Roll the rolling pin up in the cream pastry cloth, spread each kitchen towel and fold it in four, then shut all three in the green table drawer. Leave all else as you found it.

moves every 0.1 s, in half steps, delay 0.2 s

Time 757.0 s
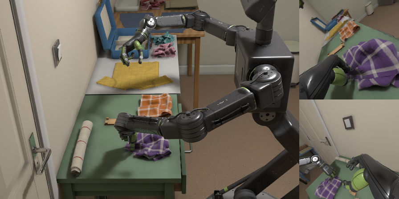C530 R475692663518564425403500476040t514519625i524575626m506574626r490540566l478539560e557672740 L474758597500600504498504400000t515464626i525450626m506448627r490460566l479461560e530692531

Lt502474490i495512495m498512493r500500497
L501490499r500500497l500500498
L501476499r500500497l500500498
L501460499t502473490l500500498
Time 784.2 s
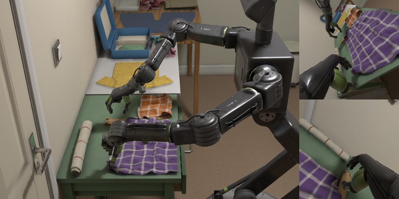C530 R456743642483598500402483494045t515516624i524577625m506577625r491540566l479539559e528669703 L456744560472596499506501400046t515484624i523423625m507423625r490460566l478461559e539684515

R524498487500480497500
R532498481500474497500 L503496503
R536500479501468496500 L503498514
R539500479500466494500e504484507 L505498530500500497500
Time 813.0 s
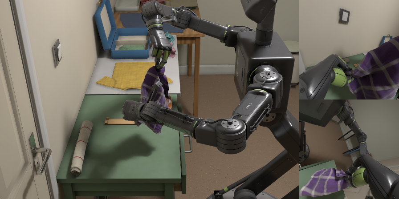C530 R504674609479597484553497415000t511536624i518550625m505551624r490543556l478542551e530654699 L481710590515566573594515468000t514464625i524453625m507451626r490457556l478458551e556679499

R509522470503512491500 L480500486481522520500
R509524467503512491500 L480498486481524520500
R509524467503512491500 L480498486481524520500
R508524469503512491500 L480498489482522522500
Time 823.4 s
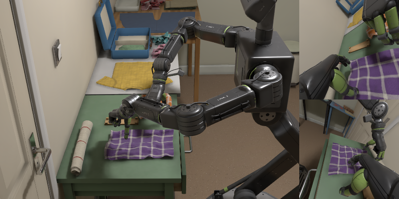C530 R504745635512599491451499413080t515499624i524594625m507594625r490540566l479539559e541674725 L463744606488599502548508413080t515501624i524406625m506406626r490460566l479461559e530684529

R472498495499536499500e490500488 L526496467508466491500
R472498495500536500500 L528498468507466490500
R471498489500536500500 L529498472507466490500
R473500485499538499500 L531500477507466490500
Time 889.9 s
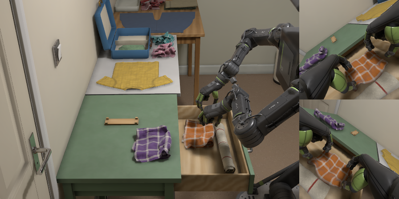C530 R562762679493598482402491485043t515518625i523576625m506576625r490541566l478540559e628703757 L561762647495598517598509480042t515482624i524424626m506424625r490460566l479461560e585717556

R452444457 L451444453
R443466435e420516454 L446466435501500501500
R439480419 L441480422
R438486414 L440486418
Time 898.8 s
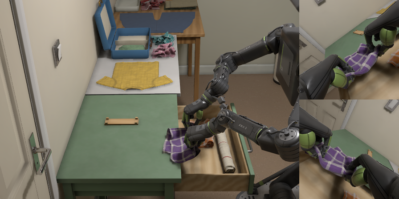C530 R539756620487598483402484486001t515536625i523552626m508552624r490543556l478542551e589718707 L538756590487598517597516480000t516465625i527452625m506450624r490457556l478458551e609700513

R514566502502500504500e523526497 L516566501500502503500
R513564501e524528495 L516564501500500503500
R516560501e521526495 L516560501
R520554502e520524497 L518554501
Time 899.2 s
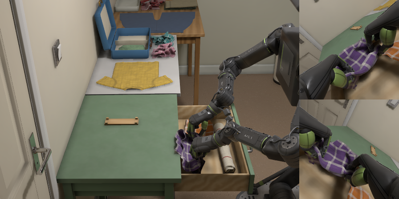C530 R544770620484597483403482486001t515536625i523552626m508552624r490543556l478542551e594724707 L543770590486597518596518480000t516465625i527452625m506450624r490457556l478458551e613706514

R524544501499500499500e518520498 L523542499
R527532501498500496500e516514498 L528530499500500497500
R531520499500500494500e511510500 L533520501498500493500
R535512501501500493500e509508503 L535512501498500493500
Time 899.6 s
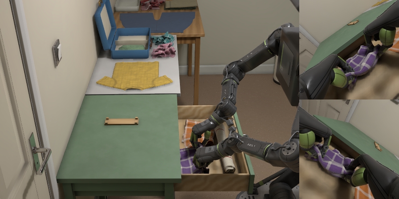C530 R548782620484597483403482485001t515536625i523552626m508552624r490543556l478542551e598730706 L547783590485597518596519480000t516465625i527452625m506450624r490457556l478458551e616713515

R538506500500500492500 L537506499500500492500
R534502502500500492500 L535502501500500492500
R530502501498500493500 L530502501498500493500
R521502501500500494500 L521502501500500494500
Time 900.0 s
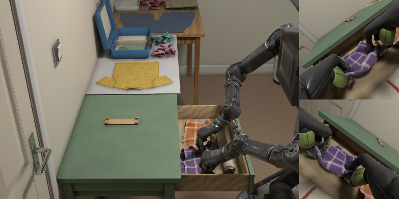C530 R555786619489598483402487485001t515536625i523552626m508552624r490543556l478542551e601732707 L554786590490598518597514480000t516465625i527452625m506450624r490457556l478458551e618713514

R513500501 L513500501
hold
hold
hold
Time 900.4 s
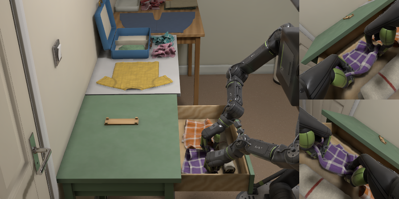C530 R560787619493598483401491486001t515536625i523552626m508552624r490543556l478542551e602733707 L559787590494598518598510480000t516465625i527452625m506450624r490457556l478458551e619712513

Lt501478491i494510496m500507496
Lt500490496i497500500m500496500r500502502l501501502
Lt499508499i499484501m500482501r500502507l501502506
Lt499516500i499475501m500476502l500502505
Lt499519501i500476499m500481501r500501504
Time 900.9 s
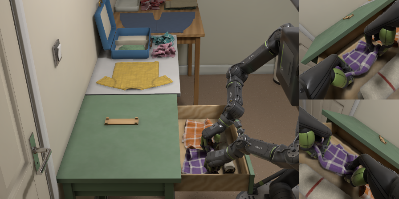C530 R560787619493598483401491485001t515536625i523552626m508552624r490543556l478542551e602733707 L559787590494598518598510480001t516464624i525450626m506447624r490458557l479459552e619712513

Lt500511501i499486499r500500502l500500502
Lr500500502
Li499499500r500500502l501500502
Lr500500502
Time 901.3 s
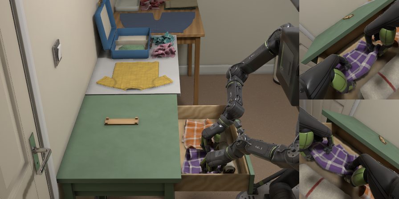C530 R560787619493598483401491485001t515536625i523552626m508552624r490543556l478542551e602733707 L559787590494598518598510480042t515482625i524425625m506425625r490459563l478461557e619712513

Ll500500502
Lt500499500l500500501
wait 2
L504496501
L504494501
L504492501
L504488501
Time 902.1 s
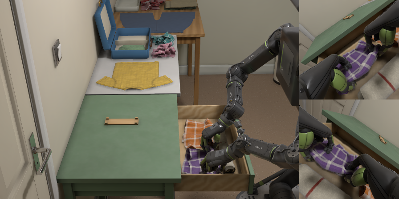C530 R560787619493598483401491485001t515536625i523552626m508552624r490543556l478542551e602733707 L559787590494598518598510480042t515482625i524425625m506424625r490459566l479461560e619712513

L507482501
L510474501
L513466501
L511462500497498500500
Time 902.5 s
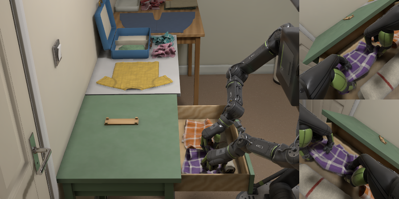C530 R560787619493598483401491485001t515536625i523552626m508552624r490543556l478542551e602733707 L560785590494598518598510480042t515482625i524425625m506424625r490459566l479461560e620711512

L501462499496496502500
L484462496490494504500e484488502
L463466495482490508500e469496512
L453470494480488509500
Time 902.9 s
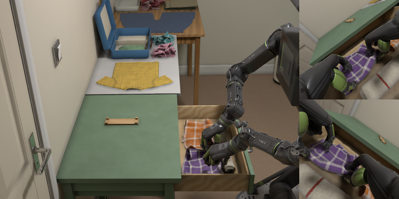C530 R560787619493598483401491485001t515536625i523552626m508552624r490543556l478542551e602733707 L561777589493598516598510481042t515482625i524425625m506424625r490459566l479461560e620708511

L462480494485490507500
L476488496490492504500
L490492499
hold
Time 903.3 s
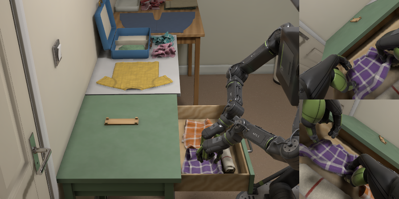C530 R560787620494598483401491485001t515536625i523552626m508552624r490543556l478542551e602733707 L553771587487599503598513487042t515482625i524425625m506424625r490459566l479461560e614708514

hold
hold
Lt502499500i500498500
Lt523491499i501488500m500491502r499500502
L501498501t545468489i502460493m500471503r499498525l500501510
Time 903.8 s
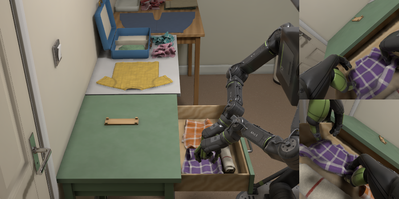C530 R560787619493598483401491485001t515536625i523552626m508552624r490543556l478542551e602733707 L551771587486599501598514489042t515482625i524425625m506424625r490459566l479461560e613709515

Lt548447472i503445480m499440490r495464552l494485536
Lt525436459i502452474m498439478r493410537l484445541
Lt495445460m498459477r494406505l480420512
Li500490490l487440491
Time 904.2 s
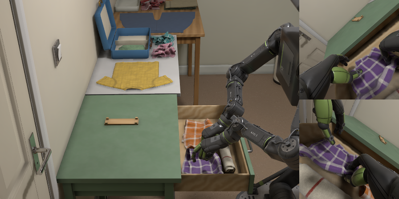C530 R560787619493598483401491485001t515536625i523552626m508552624r490543556l478542551e602733707 L551771587486599501598514489050t562452614i526384618m506389627r489454597l479460576e613709515

Lt492489491i500497496r500485491l495472484
Lt496501503i501504505m500516512r500502502l499492493
Lt494509512i502516514m500570521r502537517l501512508
Lt486516516i502523518m501604487r505585500l511558513
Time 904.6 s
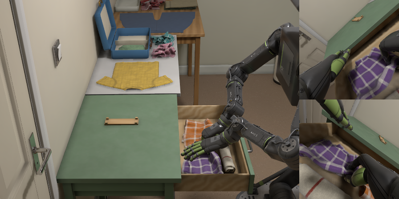C530 R560787619493598483401491485001t515536625i523552626m508552624r490543556l478542551e602733707 L551771587486599501598514489030t559398575i527358598m504348605r483362604l459382590e613709515

Lt479517513i501524515m501583447r507590455l518580483
Lt482514507m501536442r505554441l515559457
Li500508504m500505470r502512461l510521460
Lt496503501i500504502l503501480
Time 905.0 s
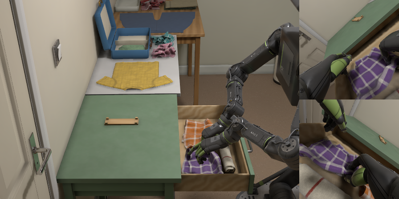C530 R560787619493598483401491485001t515536625i523552626m508552624r490543556l478542551e602733707 L551771587486599501598514489000t544413592i529381617m505455595r488451602l468442599e613709515

Lt499502501m500500497r500499494l501499493
L499502504499500499500l500499496
L493514507500498497500t500501500l500500498
L485528510500494494500
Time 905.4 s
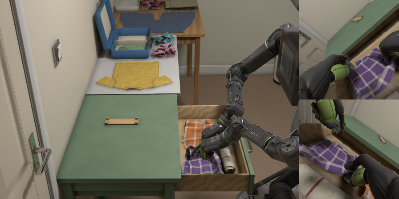C530 R560787619493598483401491485001t515536625i523552626m508552624r490543556l478542551e602733707 L551771587486599501598514489000t533421594i529390621m505460565r490463562l478463556e613709515

L476544513500490492500t499500500
L474552516498490490500
L481548515498492493500
L489542509498494496500
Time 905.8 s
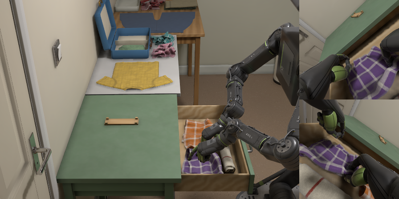C530 R560787619493598483401491485001t515536625i523552626m508552624r490543556l478542551e602733707 L548777589491600501599509493000t533422595i529390622m505460564r490463559l478463554e610713519

L496538504e493514516
L500532503500500500500
L500524500
L501516501
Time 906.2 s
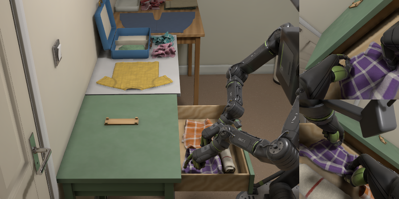C530 R560787619493598483401491485001t515536625i523552626m508552624r490543556l478542551e602733707 L545788591495600500600505497000t532422595i529390622m505460564r490463559l478463554e607718525

L501506501
hold
hold
hold
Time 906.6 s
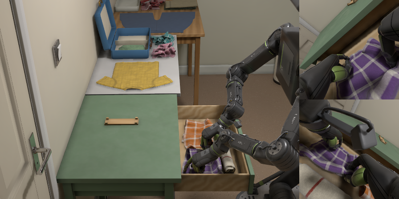C530 R560787619493598483401491485001t515536625i523552626m508552624r490543556l478542551e602733707 L544792591495600500600505497000t532422595i529390622m505460564r490463559l478463554e607719526

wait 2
L501500501
hold
L501502501
L501502499
L503500494497500500500
L505500489494500500500
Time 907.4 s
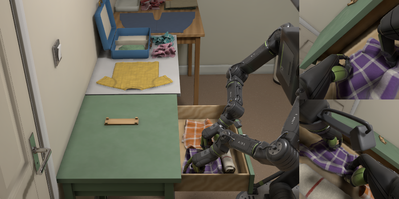C530 R560787619493598483401491485001t515536625i523552626m508552624r490543556l478542551e602733707 L544792591494600500600506497000t532422595i529390621m505460564r490463559l478463554e608720526

L507500484492498500500i499500500
L508500483490498499500i499501500
L508500480489500497500
L508498480490500499500
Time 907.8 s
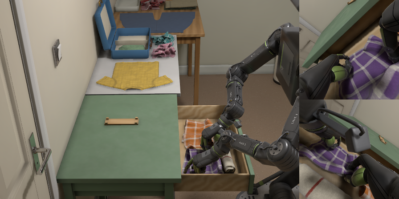C530 R560787619493598483401491485001t515536625i523552626m508552624r490543556l478542551e602733707 L545792588494600496600506498000t532422595i529389621m505460564r490463559l478463554e608719525

L508498480489498500500i499503501
L508500480489498500500
L507500484492498500500i499503501
L504500490496500499500
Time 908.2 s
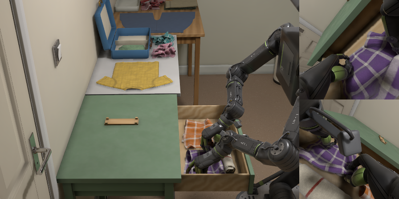C530 R560787619493598483401491485001t515536625i523552626m508552624r490543556l478542551e602733707 L546792583494599488600506497000t532422595i529389621m505460564r490463559l478463554e609719524

L503500494497500497500
Li498502501
hold
Li498502502
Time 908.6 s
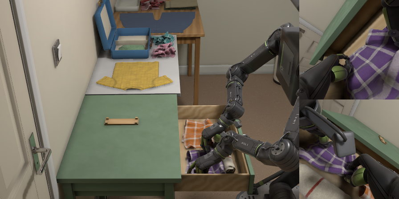C530 R560787619493598483401491485001t515536625i523552626m508552624r490543556l478542551e602733707 L547792581494599485600506497000t532422595i529390621m505460564r490463559l478463554e609718524

Rt502523491i498489496m498492496 L503498500
Rt501510496i500500499m499502499r500499502l500499501 L501494499501498499500i498503501
Rt500492499i501514500m499517501r500498507l501498505 L500488497504498498500
Rt500482500i501524501m499521501r500498506l501498508 L500478497510500498500
Rt499479501i500521500m499519501 L499466499514500500500i501499500
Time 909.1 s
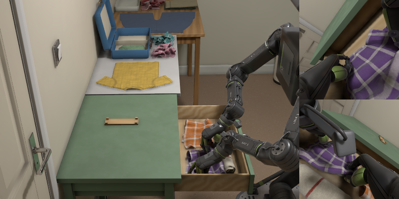C530 R560787619493598483401491485001t515537625i523552626m507553625r490543556l478542551e602733707 L547791581494599485600506497000t532422595i528391622m505460564r490463559l478463554e609718523

Rt499488500i500511499m500509500r500500502l500499504 L497454497514500500500i502498499
Rt500496500i500502499r500500502 L498442496514500500500i501498499
R501496501r500500502 L497424497514500500500
Rr500500502 L500410497513500498500i500499500
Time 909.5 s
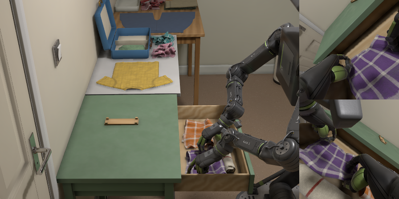C530 R560787619493598483401491485042t515519624i524575626m506575626r490541563l479539559e602733707 L547785580495600494600505498000t532422595i528392622m505460564r490463559l478463554e611714519

L498402496511502500500e504446470
R503496500r500499501 L498398496510504498500
R504492501 L498398493504508496500
R507488501 L498400490498514496500
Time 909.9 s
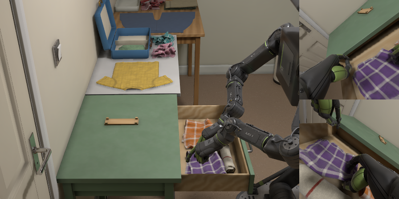C530 R560786619493598483401491485043t515518624i524575625m506575625r490541565l479539560e602733707 L546767579495600504600505498000t532422595i528390621m505460564r490463559l478463554e613704512

R509482503 L500406489493518496500
R511476500 L501420490490518496500
R514468500e492490503 L501442493493514496500
R514460502 L500464497496508496500
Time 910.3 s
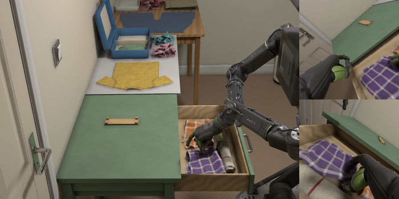C530 R561784619493598483401491485043t515518625i524575625m506576625r490540566l479539560e602733708 L546746577498600504599502488000t532422595i528390621m505460564r490463559l478463554e614694508

R512452508 L501484499499504499500
R505440515
R496424524e481470523 L501498501
R492412531e477462530
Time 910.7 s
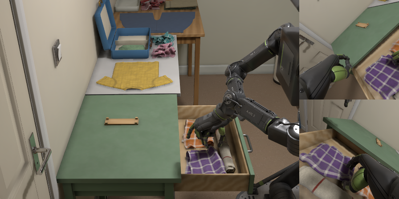C530 R563776620493598483401491485043t515518625i524575625m506576625r490540566l479539560e600730709 L546737576500600500598500481000t532422595i528390621m505460564r490463559l478463554e614690507

R490406540e477458536
R491414550500498500500e484456543
R497434564503494500500
R506454580507492501500
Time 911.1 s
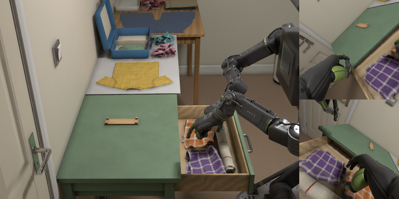C530 R562758626493598483401491486043t515518625i524575625m506576625r490540566l479539560e596723715 L546737576500600500598500481000t532422595i528390621m505460564r490463559l478463554e614690507

R511472596509492503500
R515484603510490504500e550454595
R517490604510490504500e560446596
R515488603510490504500
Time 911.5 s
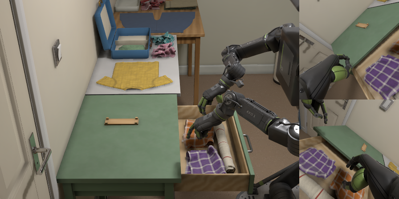C530 R562748643493599487402490480043t515518625i524575625m506576625r490540566l479539560e599714731 L546737576500600500598500481000t532422595i528390621m505460564r490463559l478463554e614690507

R515488600511490503500
R513490585509490503500
R509492561506494503500
R507494537504496501500
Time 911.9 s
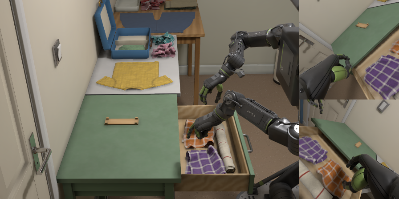C530 R565745666491599494405489472043t515518625i524575625m506576625r490540566l479539560e614702751 L546737576500600500598500481000t532422595i528390621m505460564r490463559l478463554e614690507

R505498515
R502498504
hold
hold
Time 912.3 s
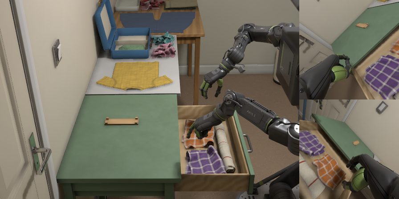C530 R566745675490599496406489468043t515518625i524575625m506576625r490540566l479539560e623696757 L546737576500600500598500481000t532422595i528390621m505460564r490463559l478463554e614690507

hold
hold
R501500499 L501498499
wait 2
R501498499 L503498500
hold
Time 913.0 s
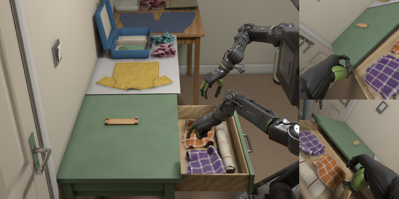C530 R566745675490599497406489468043t515518625i524575625m506576625r490540566l479539560e622696757 L546737576500600500598500481000t532422595i528390621m505460564r490463559l478463554e614690507

Rt500504500i500497500m500496500
R506498497499498501500t500505500i500495500m500495500
R508496491496492504500t500505500i500495500m500495500
R512496484495484509500t500505500i500495500m500495500
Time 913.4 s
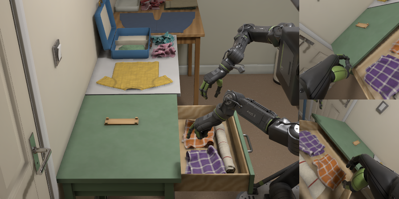C530 R566745675490599496406489468039t515520625i524573625m506573625r490540566l479539560e622697757 L546737576500600500598500481000t532422595i528390621m505460564r490463559l478463554e614690507

R516496477493478513500t500505500i500495500m500495500
R518496470490472516500t500505500i500495500m500495500
R519496466489470517500t500505500i500495500m500495500
R520494467489470517500t500505500i500495500m500495500
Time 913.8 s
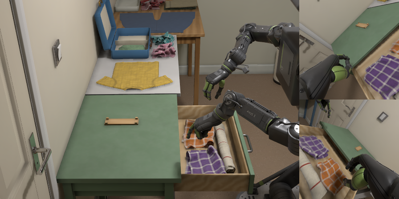C530 R568744670483598490412481457026t515526625i524567625m506567625r490540566l479539560e625696758 L546737576500600500598500481000t532422595i528390621m505460564r490463559l478463554e614690507

R522494468489470517500t500505500i500495500m500495500
R522498468489470517500t500505500i500495500m500494500
R523502470489474517500t500505500i500495500m500494500
R536512476488486519500t500505500i499495500m500494500
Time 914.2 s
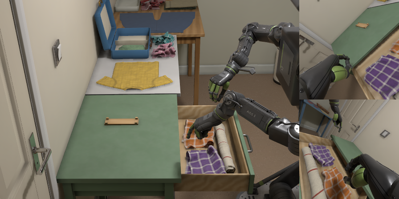C530 R572743662475594477427466440013t515532625i524560625m506560626r490540566l479539560e629696759 L546737576500600500598500481000t532422595i528390621m505460564r490463559l478463554e614690507

R551522485486498520500t499505500i499495500m500494500
R558528494485506519500t499505500i500494500m500495500
R557530499486512517500t500506500
R557532499488514519500t501505499i500497499m500497499e566538491
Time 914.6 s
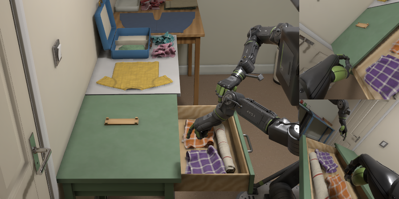C530 R580746658464587466438451439000t515538625i524554626m506553626r490540566l479539560e636701760 L546737576500600500598500481000t532422595i528390621m505460564r490463559l478463554e614690507

R557532499488514519500t501512496i498494498m499494497r500501498l500501498e566534488
R558534497486516517500t501513495r500500497l501500497
R562538498485518519500t500505498i499497499m500497498r500500497l501501497
R568542498485518522500t500502499i500498499m500498499r500500497l501501497
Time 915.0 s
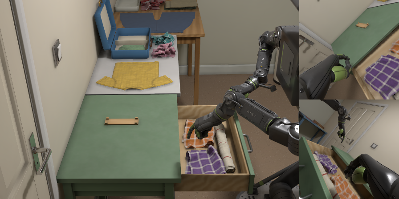C530 R592753657450578463439437451000t515543624i524551625m506550625r490541564l478539559e652709758 L546737576500600500598500481000t532422595i528390621m505460564r490463559l478463554e614690507

R566548497484520523500
R554558496485520524500t501504499r500501498l500500499
R538570498488520522500
R518580498489520520500
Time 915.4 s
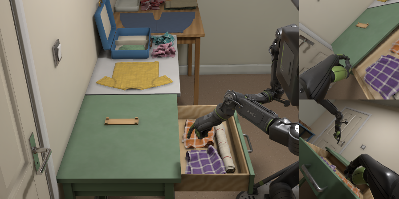C530 R605763657433564463444423469000t515542624i524550625m506550625r490541561l479540555e666718752 L546737576500600500598500481000t532422595i528390621m505460564r490463559l478463554e614690507

R504580498492518517500
R492568500495516514500
R480552500496512510500
R466530501499506504500
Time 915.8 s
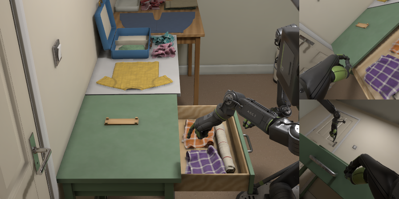C530 R608779657419551469453414482000t515542624i524550625m506550625r490541560l479540555e671731739 L546737575500600500598500481000t532422595i528390621m505460564r490463559l478463554e614690507

R455514504500504503500
R444506504
R429504505500504503500
R417502503499504504500
